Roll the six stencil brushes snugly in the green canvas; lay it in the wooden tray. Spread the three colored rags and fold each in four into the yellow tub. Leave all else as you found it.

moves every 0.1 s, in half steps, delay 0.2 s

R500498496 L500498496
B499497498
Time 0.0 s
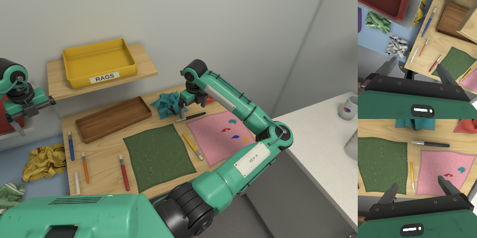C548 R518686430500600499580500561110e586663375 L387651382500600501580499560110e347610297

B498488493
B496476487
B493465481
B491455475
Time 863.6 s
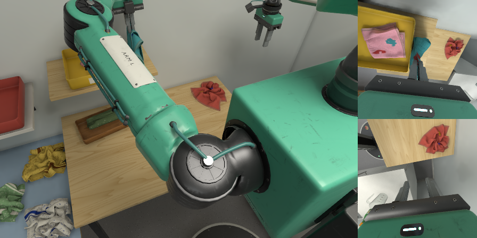C548 R590629477500600500462500592045e673577434 L456613470503600501592497538003e452561375

L473510483504500496500e484516493
L471510483504500492500
L471512485504500490500
L473512485504500492500
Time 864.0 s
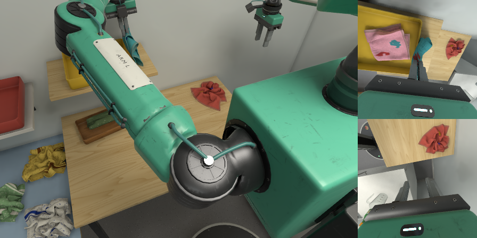C548 R590629477500600500462500592045e673577434 L450615468505600503592494538003e447563372

L475514485504500492500
L475512485504500490500
L475514485504500490500
L473512483504500492500
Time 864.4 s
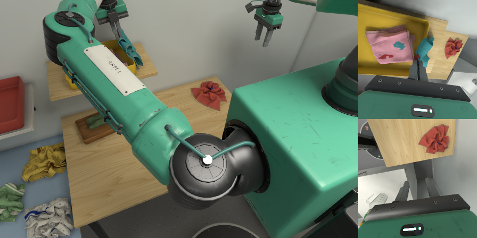C548 R590629477500600500462500592045e673577434 L444618466512599505592487538003e442566369

L475512483504500492500
L473512485506500492500
L473512485505500490500
L473512485504500490500
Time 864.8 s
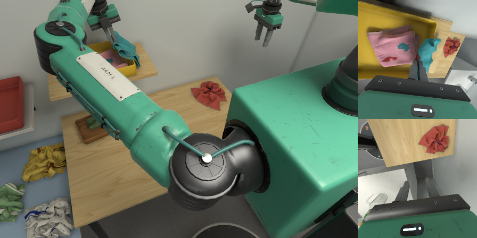C548 R590629477500600500462500592045e673577434 L439621463519598508590480537003e438570365

L475512485504500490500
L475512485505500490500e494512496
L475510485505498490500e494514496
L473510483505498490500e494518500
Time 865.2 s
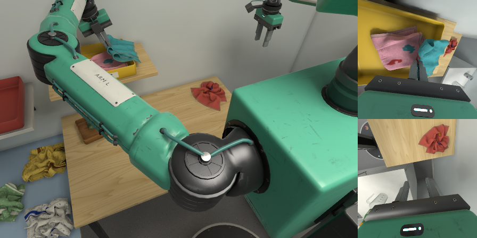C548 R590629477500600500462500592045e673577434 L433624461526596511589472537003e434573362

L473512483505500490500
L475512485504500490500
L475510487504500490500
L475512485505500490500
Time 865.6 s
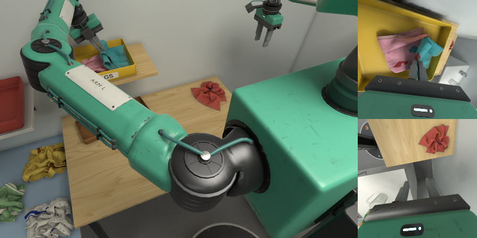C548 R590629476500600500462500592045e673577434 L427627458534593515586463536003e431576359

L475512485505500490500
L475510485504500490500
L477510485504500490500
L481510487504500492500
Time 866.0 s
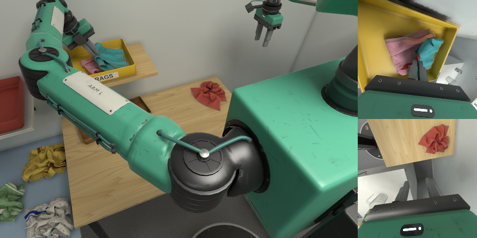C548 R590629477500600500462500592045e673577434 L421630456541590518583455534003e430580357

L485508489504500494500
L492506490502500496500
hold
L502498496
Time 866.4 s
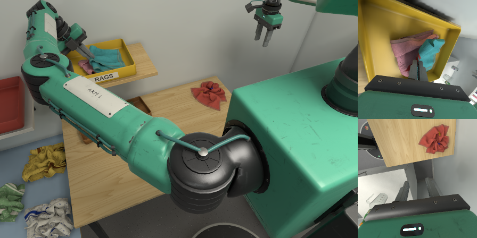C548 R590629476500600500462500592045e673577434 L416633454547586520580449533003e430584357

hold
hold
hold
hold
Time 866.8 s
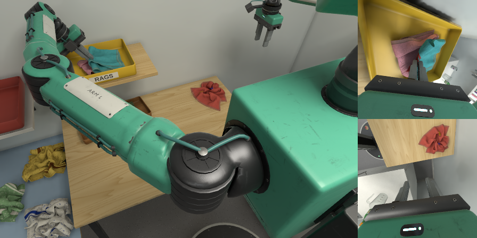C548 R590629476500600500462500592045e673577434 L416633454547586520579449533003e430584357

L504496496
L506496494
hold
L502498496
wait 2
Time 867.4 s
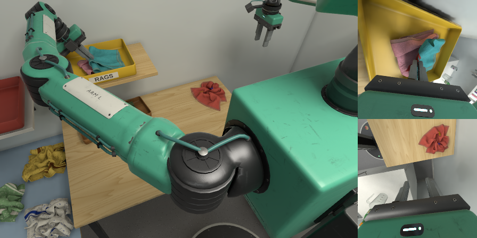C548 R590629476500600500462500592045e673577434 L416633454547586520579449533003e429584357

hold
L502502494
L498508494
L496514494502500498500
L496518494
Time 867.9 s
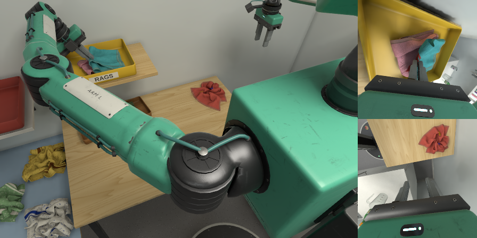C548 R590629477500600500462500592045e673577434 L416633454547586520579449533003e429584357

L496520494
L496516494500502498500
L498512494
L500508494
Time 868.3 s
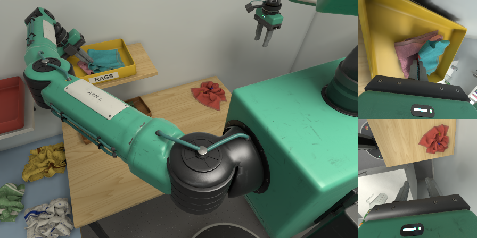C548 R590629476500600500462500592045e673577434 L415637453548585520579448533003e430587357

hold
hold
hold
L502498496
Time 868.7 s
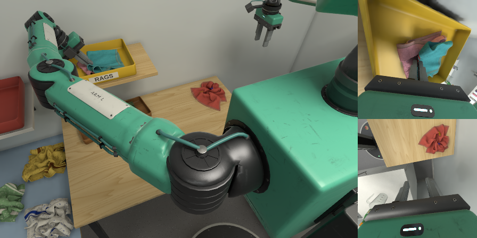C548 R590629476500600500462500592045e673577434 L414639453549585520578447532003e431588359

L502498496502500500526
hold
hold
hold
hold
